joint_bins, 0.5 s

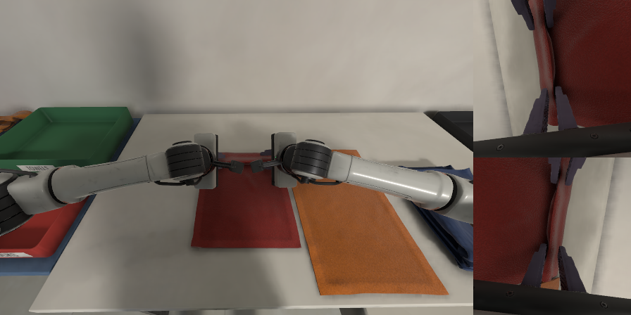R joints 63 38 -79 113 -151 70 164, 567 -89 849, 68 18 -71, 72 1 70, 23. L joints 65 30 -81 110 -153 75 169, 561 50 850, 68 -16 -71, -72 -1 -69, 14. Torso joints 315. Base. Head 0 46. Camera 151 0 1285, 70 0 -72, 0 -100 0

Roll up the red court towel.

130 127 130 126 131 129 126 46 130 127 130 126 131 128 126 46 128 128 128 128 128 128
